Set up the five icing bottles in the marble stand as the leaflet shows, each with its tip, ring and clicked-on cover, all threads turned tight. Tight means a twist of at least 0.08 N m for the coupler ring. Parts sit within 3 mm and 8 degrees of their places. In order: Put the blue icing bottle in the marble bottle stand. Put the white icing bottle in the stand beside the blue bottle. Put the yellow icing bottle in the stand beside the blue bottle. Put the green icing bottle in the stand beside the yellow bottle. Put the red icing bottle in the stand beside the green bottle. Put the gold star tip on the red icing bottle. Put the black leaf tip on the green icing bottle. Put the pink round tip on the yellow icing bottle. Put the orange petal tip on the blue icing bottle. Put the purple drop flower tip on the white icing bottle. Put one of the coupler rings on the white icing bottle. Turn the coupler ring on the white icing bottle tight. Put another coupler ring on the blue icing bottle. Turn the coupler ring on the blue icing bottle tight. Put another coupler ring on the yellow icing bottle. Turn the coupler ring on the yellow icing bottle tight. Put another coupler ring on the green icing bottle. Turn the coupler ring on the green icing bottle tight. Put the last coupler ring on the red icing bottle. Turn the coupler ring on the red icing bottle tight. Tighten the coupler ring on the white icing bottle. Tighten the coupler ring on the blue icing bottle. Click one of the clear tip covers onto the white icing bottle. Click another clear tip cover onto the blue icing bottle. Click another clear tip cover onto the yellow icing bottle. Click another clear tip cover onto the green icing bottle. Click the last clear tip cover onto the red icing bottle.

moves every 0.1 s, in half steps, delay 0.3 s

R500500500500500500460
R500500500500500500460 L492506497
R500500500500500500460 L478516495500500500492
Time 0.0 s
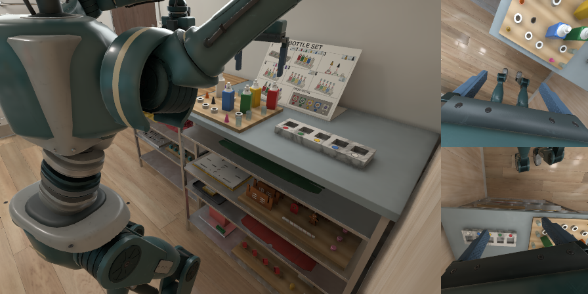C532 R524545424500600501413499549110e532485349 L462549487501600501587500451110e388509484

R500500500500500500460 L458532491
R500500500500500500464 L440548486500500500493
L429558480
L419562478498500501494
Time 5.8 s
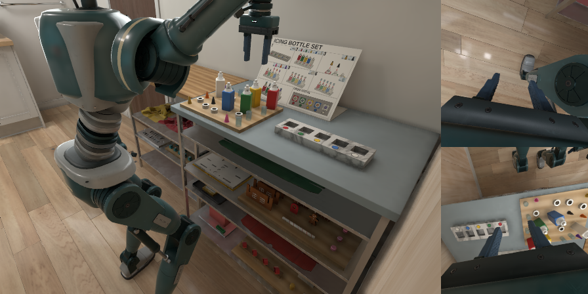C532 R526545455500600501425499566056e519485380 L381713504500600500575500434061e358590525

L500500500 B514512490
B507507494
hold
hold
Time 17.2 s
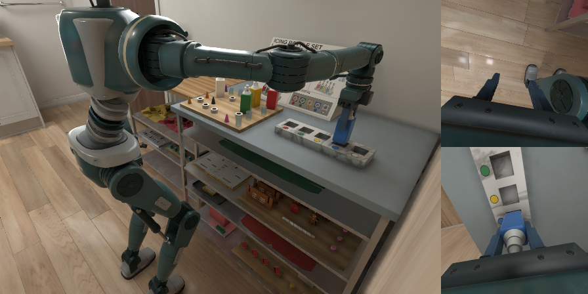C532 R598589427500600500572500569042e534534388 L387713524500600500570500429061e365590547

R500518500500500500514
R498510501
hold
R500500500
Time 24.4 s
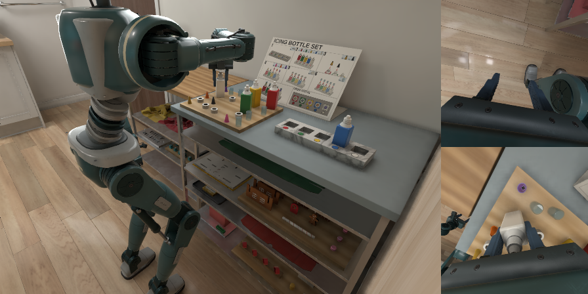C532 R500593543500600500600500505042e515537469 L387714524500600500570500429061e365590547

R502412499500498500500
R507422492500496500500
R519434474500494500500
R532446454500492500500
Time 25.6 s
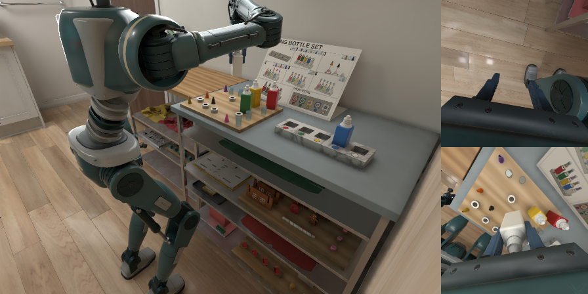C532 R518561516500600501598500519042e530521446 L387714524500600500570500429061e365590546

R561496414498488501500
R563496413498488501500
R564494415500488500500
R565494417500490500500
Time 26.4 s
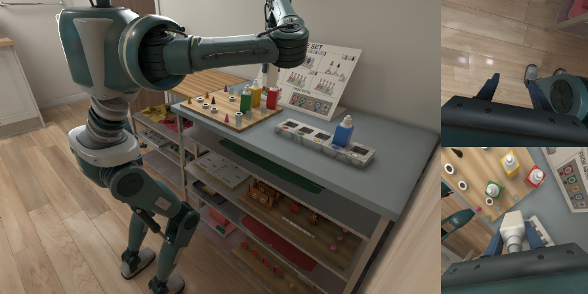C532 R546559477499600501594500535042e537526407 L387713524500600500570500429061e365590546

R572494422500490500500e488500455
R573494424500488500500e487494462
R577494424500488500500
R578494426499488498500
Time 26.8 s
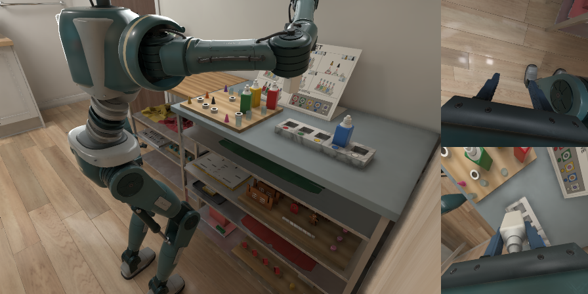C532 R562558459499600500590500543042e535527394 L387713524500600500570500429061e365590546

R579496428499488498500
R581498427499490498500
R581504429500490500500
R579510432500488500500
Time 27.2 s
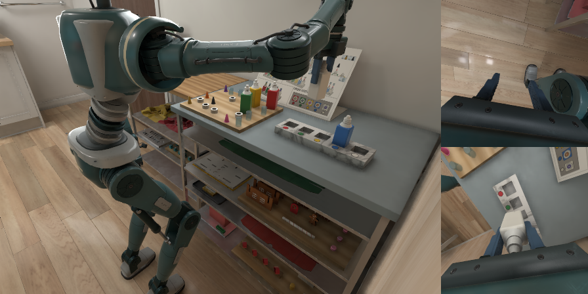C532 R579558442499600501586500552042e533527388 L387713524500600500570500429061e365591547

R574520437499488498500
R569530444499490498500
R558542453497490499500
R543552464497490499500
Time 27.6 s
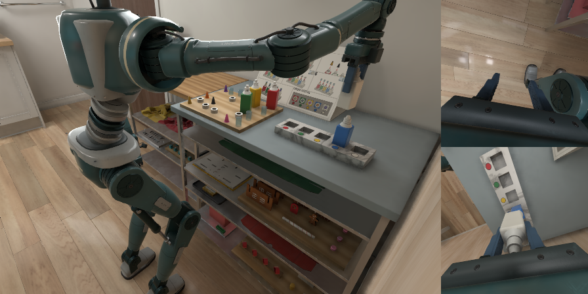C532 R598560425499600501580500559042e534526392 L387713524500600500570500429061e365591547

R527566478499492498500
R515574489499492498500
R505574497500492500500
R500568500500492500500
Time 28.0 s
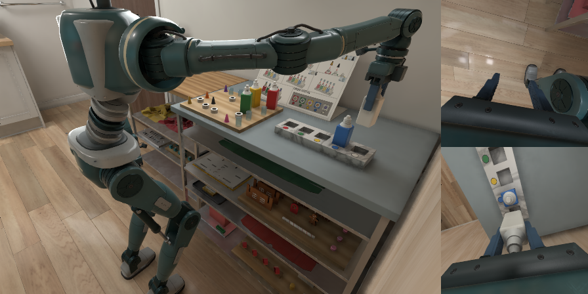C532 R608570417499600500577501564042e536527398 L387714524500600500570500429061e365591547

R500550500
R500530500502498499500
R499512503
R498502501500498500500
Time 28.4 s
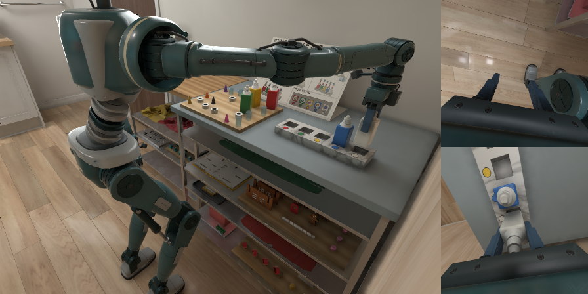C532 R609585416499600500573501568042e536534397 L387713524500600500570500429061e365591547

hold
hold
hold
R500508500
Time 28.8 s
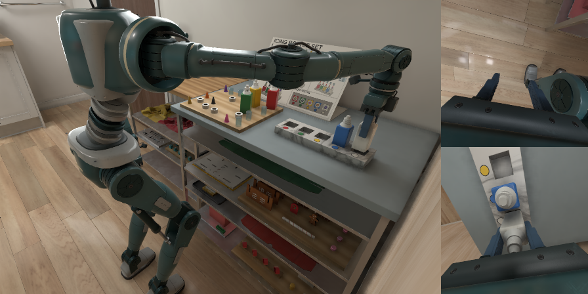C532 R609588416500600501572500569042e536535397 L387713524500600500570500429061e365591547

R502516499
R502522499
R500522500
R498520501
R500514500500500500514
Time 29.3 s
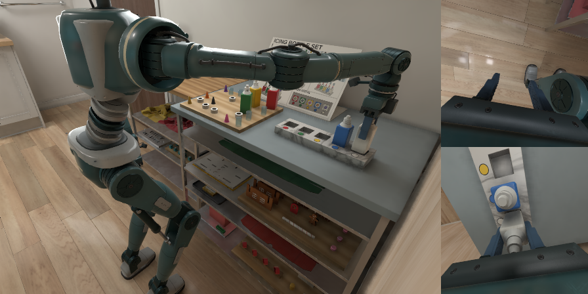C532 R609590416499600500572500569042e536536397 L387713524500600500570500429061e365591547

R500508500
hold
hold
hold
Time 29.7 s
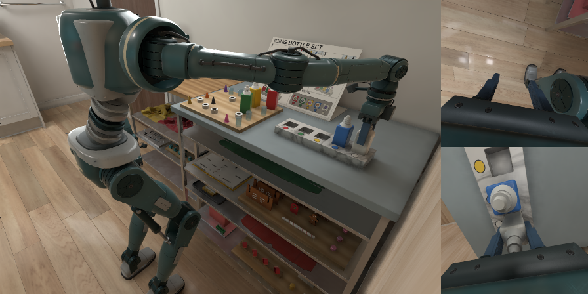C532 R609595415500600500572500569044e536538397 L387713524500600500570500429061e365591547

hold
R500484500
R500466500
R499448503
R495440509
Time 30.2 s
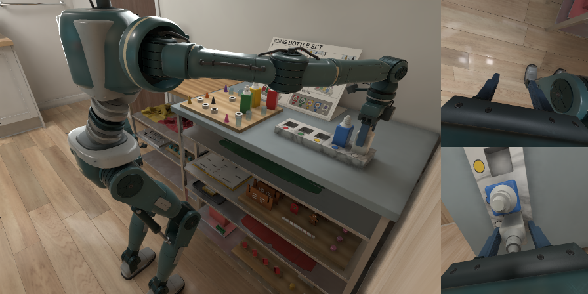C532 R609595416500600500572500569056e536538397 L387714524500600500570500429061e365591547

R479446530
R462458551
R450472568500502500500
R441482581e496492482
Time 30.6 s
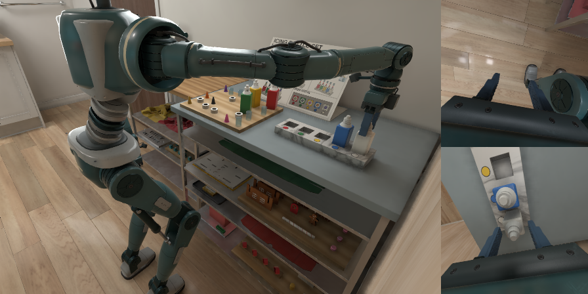C532 R609585416500600501572500569056e536534397 L387714524500600500570500429061e365591547

R437490583e498492492
R438494584
R438496584501502502500
R438496584
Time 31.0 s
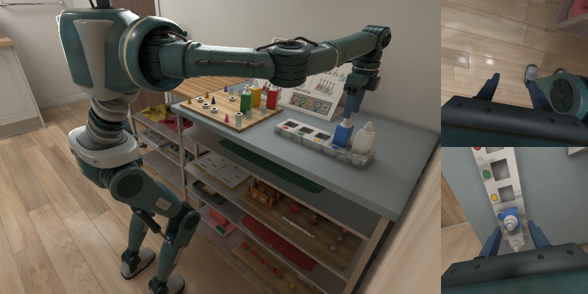C532 R598578431500600500573500569056e535532391 L387713524500600500570500429061e365590547

R438494584500502500500
R438494584
R438494584
R440494583501502502500
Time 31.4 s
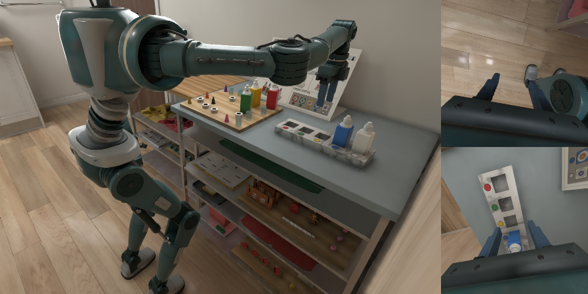C532 R584576449500600500573500568056e535532393 L387714524500600500570500429061e365590547

R440494583
R439494586
R438494584e504492556
R438494584502502499500e501486559
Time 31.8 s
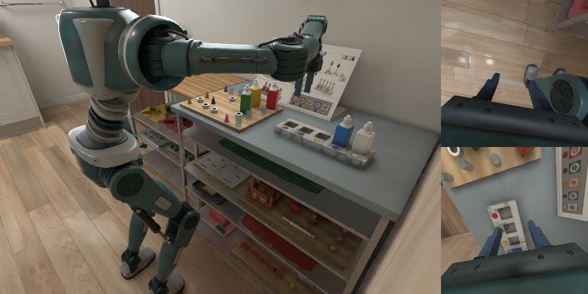C532 R571575468500600500574500567056e537532402 L387714524500600500570500429061e365590547

R440494583e499490569
R440494583
R442492583
R443494577501502502500
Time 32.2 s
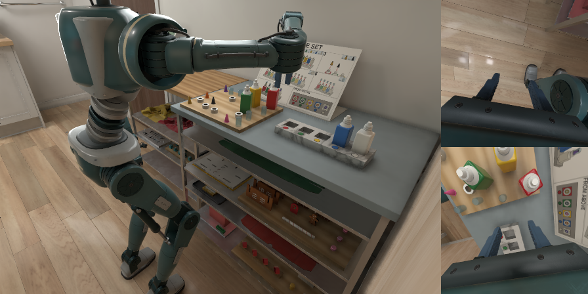C532 R557573487500600500575500566056e538530415 L387714524500600500570500429061e365590546

R453498564
R461500554
R476506533
R488510517
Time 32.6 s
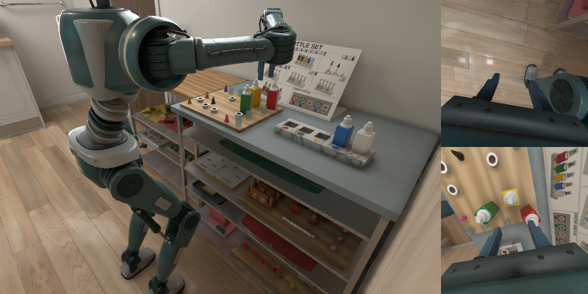C532 R544572505500600500575500566056e536529431 L387713524500600500570500429061e365590547

R496508506
hold
hold
hold
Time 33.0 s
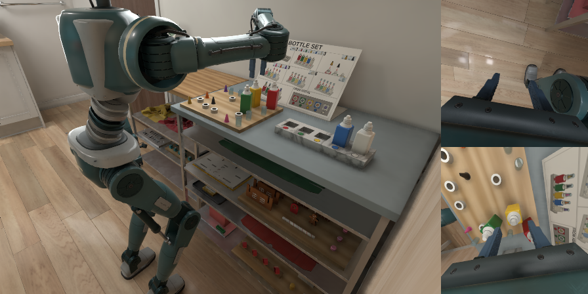C532 R538573513499600500576500565056e534530438 L387714524500600500570500429061e365590547

hold
R497514499500502500500
R496530500
R497550499500502500500
R499562498
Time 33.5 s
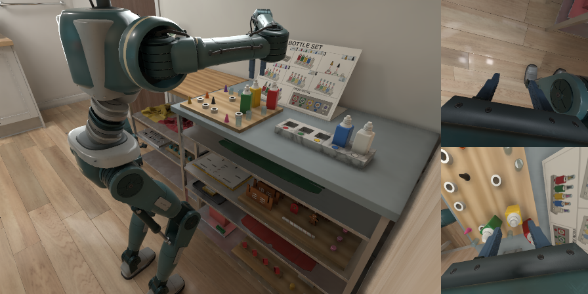C532 R537574513499600500576500565056e534530439 L387714524500600500570500429061e365591547

R500564500
R500556500
R500542500
R500526500
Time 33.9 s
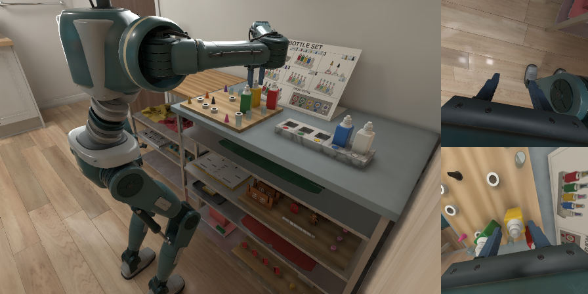C532 R537585513499600500577500564056e534534438 L387713524500600500570500429061e365591547

R500512500
hold
hold
R500500500500500500479
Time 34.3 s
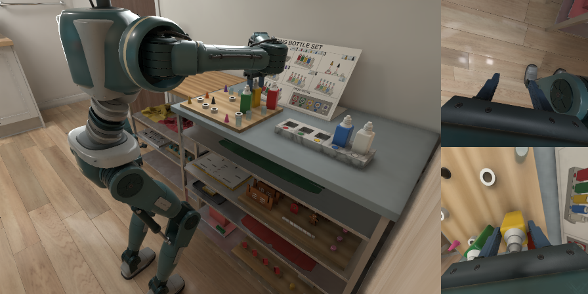C532 R537593513499600500577500564056e534539438 L387713524500600500570500429061e365590547

hold
hold
hold
hold
hold
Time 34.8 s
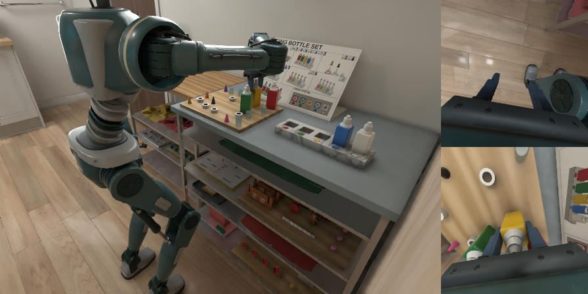C532 R537593513499600500577500564042e534539438 L387714524500600500570500429061e365590547

R500500500500500500504
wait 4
R500482500
R500460500
R500432500
R500416500
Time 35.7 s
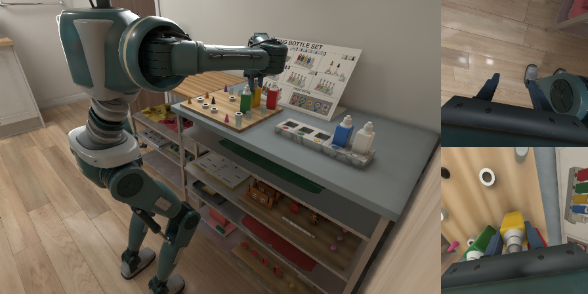C532 R537593513499600500577500564042e534539438 L387714524500600500570500429061e365590547

R505418496
R509430487
R524450462
R540468439500498500500
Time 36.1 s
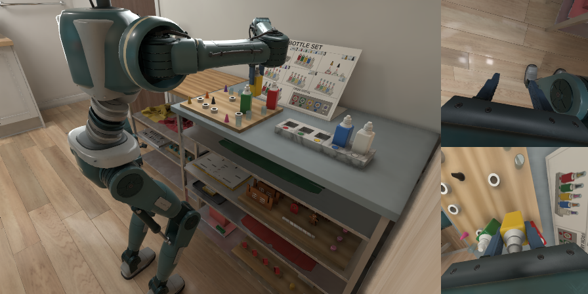C532 R537578513500600501577500564042e534533438 L387713524500600500570500429061e365590547

R552490423
R559506413500498500500
R561514408500496500500
R560518410
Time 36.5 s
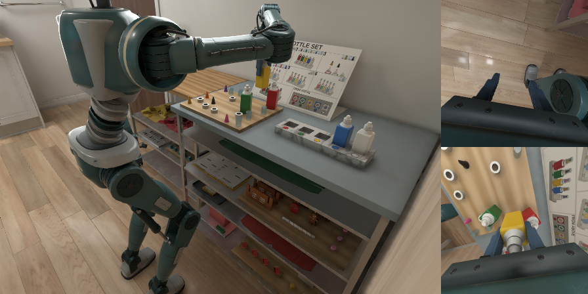C532 R544569503500600501576500565042e536529431 L387713524500600500570500429061e365590547

R558522411497498499500
R558522411497498499500e495506427
R558520411e492500435
R560522410500498500500
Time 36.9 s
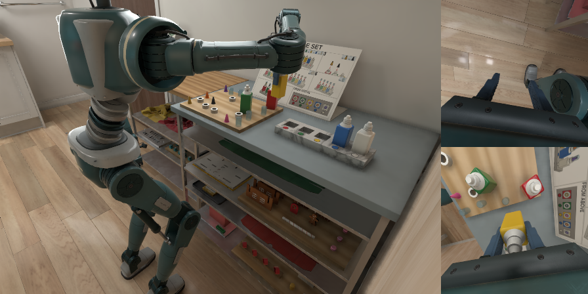C532 R557572483500600501575500566042e538531413 L387713524500600500570500429061e365590547

R560522410
R561520409500498500500
R558520411
R554522417500498500500
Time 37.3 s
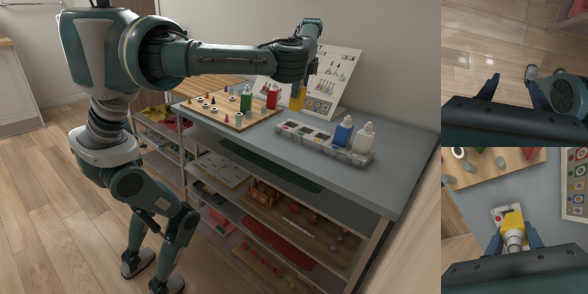C532 R570578463500600500574500568042e536532398 L387714524500600500570500429061e365590547

R547524430
R536524445497498499500
R520524471
R506522489
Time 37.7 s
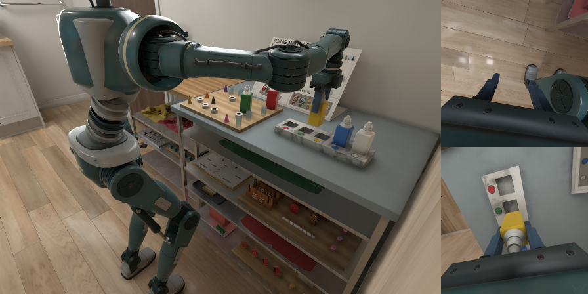C532 R583583444499600501573500569042e534534388 L387713524500600500570500429061e365590547

R501514497500500500500
hold
hold
hold
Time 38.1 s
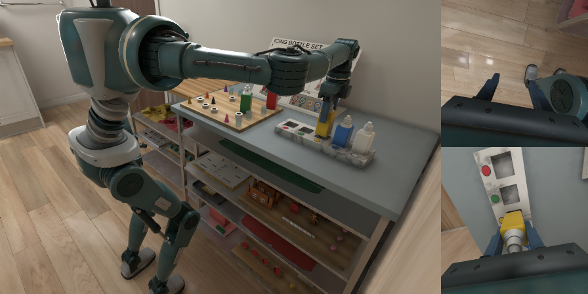C532 R587588438500600500572500569042e533536386 L387713524500600500570500429061e365590547

hold
R501506502
R503516501
R503522501
R500522500
R498520501
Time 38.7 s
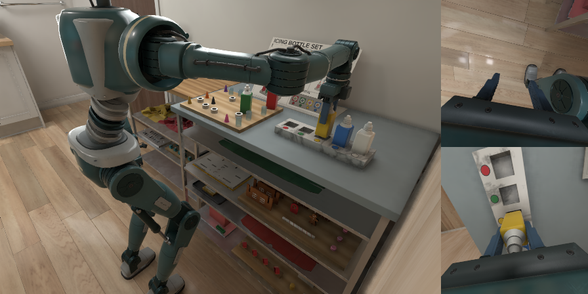C532 R587589438500600500572500569042e533536386 L387713524500600500570500429061e365590547

R498516501500500500514
R498510501
R500504500
hold
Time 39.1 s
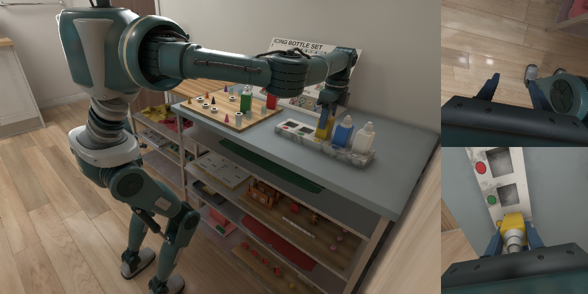C532 R587594438500600500572500569042e533537386 L387713524500600500570500429061e365590547

hold
hold
R500482500
R500462500
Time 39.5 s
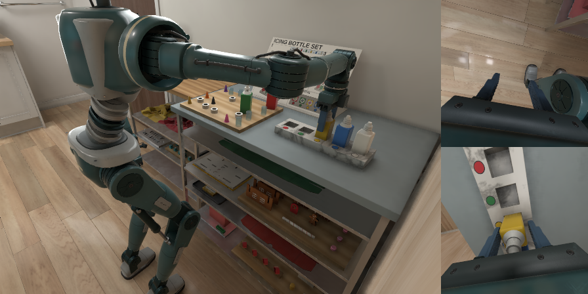C532 R587595438500600500572500569056e533538387 L387714524500600500570500429061e365590547

R494448505502498499500
R484444514500494500500
R463452535500490500500
R439462559500486500500e505488506
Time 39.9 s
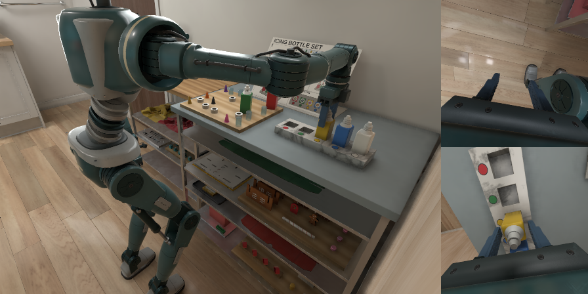C532 R587588439500600501572500570056e533536386 L387714524500600500570500429061e365590547

R425474571500484500500e502490514
R420484575501484502500e505492520
R419488573501484502500
R418486576500484500500
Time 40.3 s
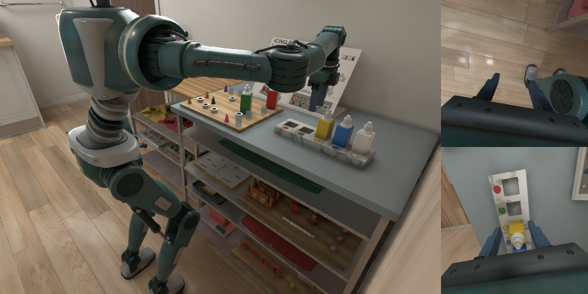C532 R577579448500600500566499576056e533534387 L387713524500600500570500429061e365590547

R420486575500484500500
R420488575501484502500
R420488575501484502500
R418488576501482502500
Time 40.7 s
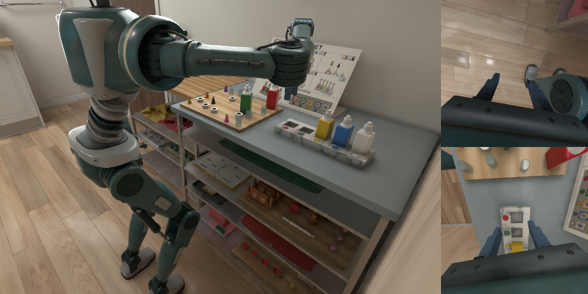C532 R557576467501600500554500584056e536533395 L387713524500600500570500429061e365590547

R421488572500484500500e507490567
R425488571500484500500e504484569
R434490562501486502500
R448496549501490502500
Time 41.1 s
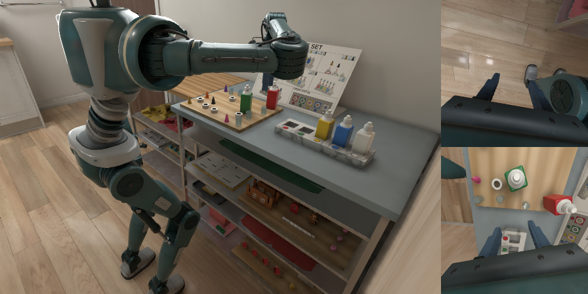C532 R539573483500600500543500590056e538531409 L387713524500600500570500429061e365590547

R468504530500494500500
R483510515500496500500
R492506506
hold
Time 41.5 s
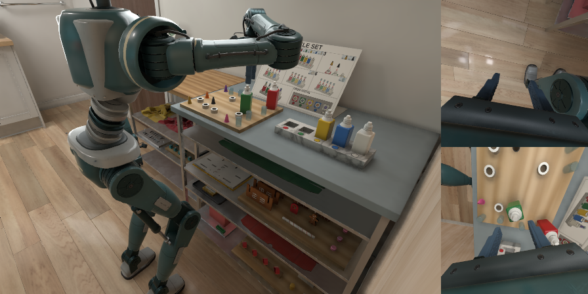C532 R528572493500600500536500593056e538530419 L387713524500600500570500429061e365590547

R500500500
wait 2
R501514502500498500500
R501530502
R500550500
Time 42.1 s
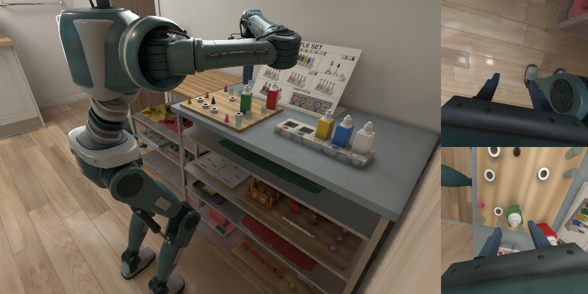C532 R526573495500600500535500594056e538530421 L387714524500600500570500429061e365590547

R499562498
R500564500
R500556500
R500542500
